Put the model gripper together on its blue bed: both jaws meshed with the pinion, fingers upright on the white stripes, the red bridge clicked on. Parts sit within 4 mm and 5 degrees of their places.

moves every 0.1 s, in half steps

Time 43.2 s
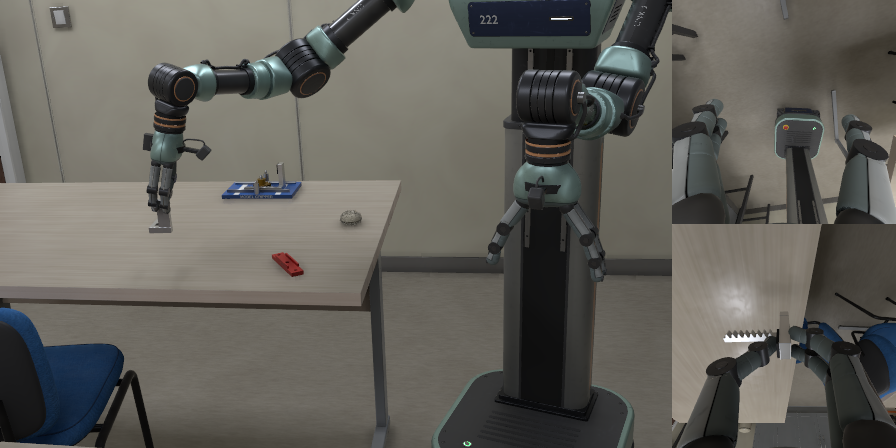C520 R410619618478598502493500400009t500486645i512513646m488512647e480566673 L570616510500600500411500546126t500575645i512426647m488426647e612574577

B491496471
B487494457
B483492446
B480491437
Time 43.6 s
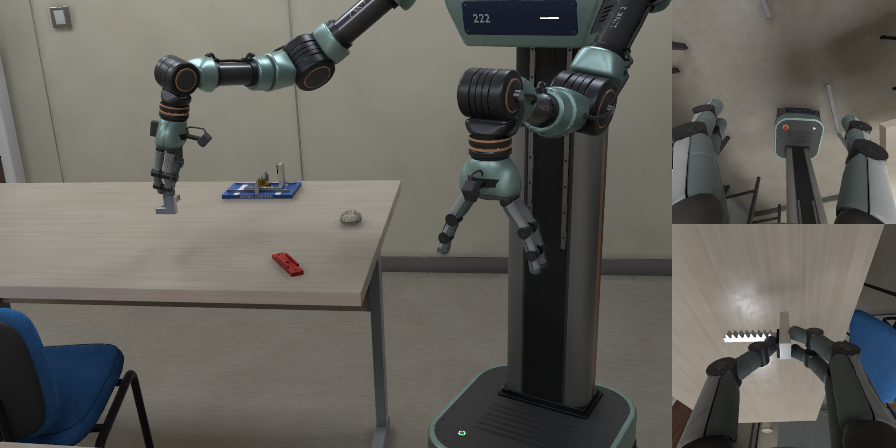C520 R407619653479598505479500402009t500486645i512513646m488512647e483566693 L550616524500600500419500558126t500575645i512426647m488426647e602574582

B478490430
B478490429
B478491431
B480492436
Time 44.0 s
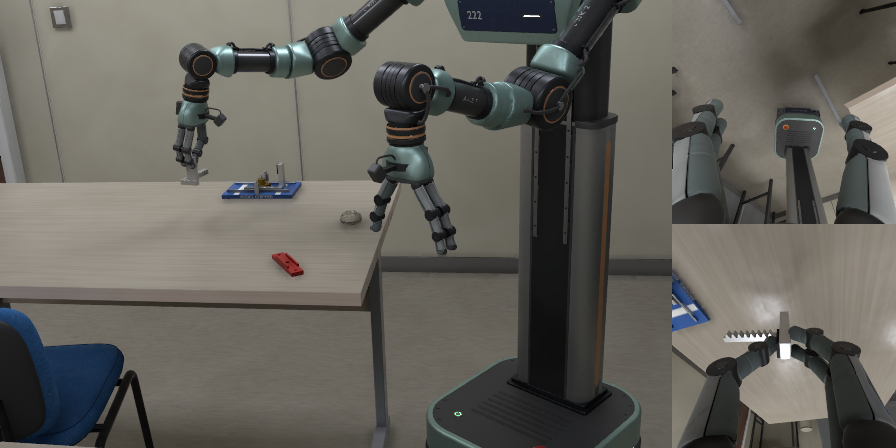C520 R411620705480598509459500409009t500486645i512513646m488512647e494566729 L523616549501600500433500574126t500575645i512426647m488426647e586574595

B483492443
B486493453
B490496467
B494498481
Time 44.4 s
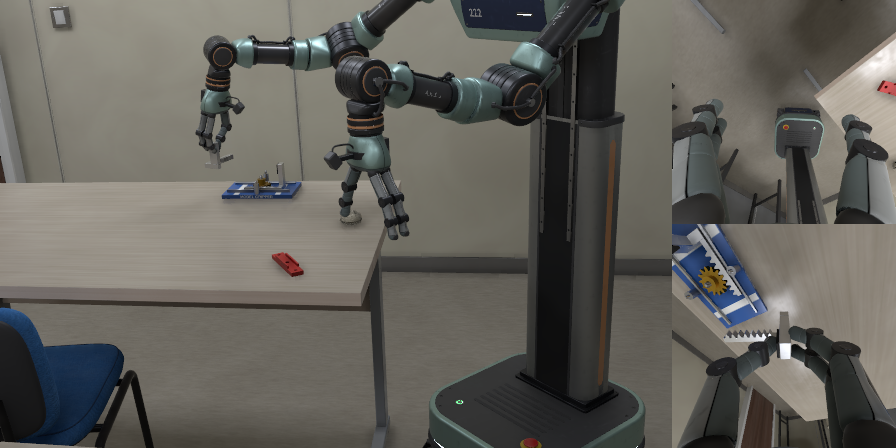C520 R418620734481598511449500414009t500486645i512513646m488512647e505566750 L511615565500600500442501581126t500575645i512426647m488426647e578574605

hold
hold
hold
hold
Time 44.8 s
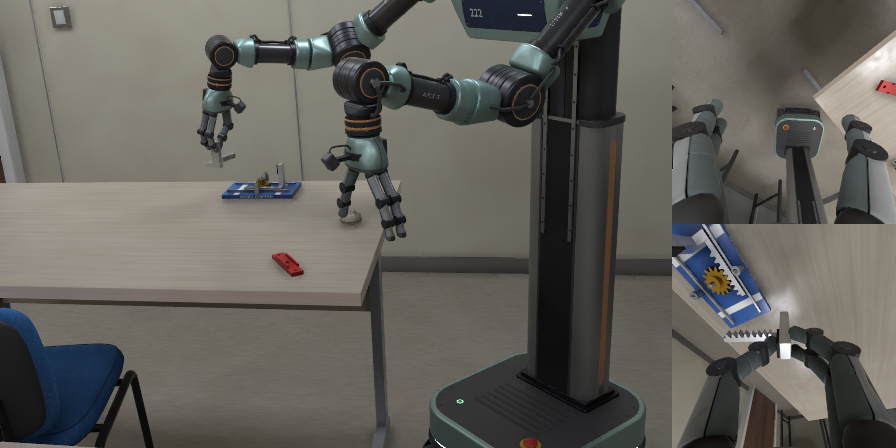C520 R418619735482598511448500415009t500486645i512513646m488512647e506566752 L510616566500600500443500582126t500575645i512426647m488426647e577574605

hold
hold
hold
hold
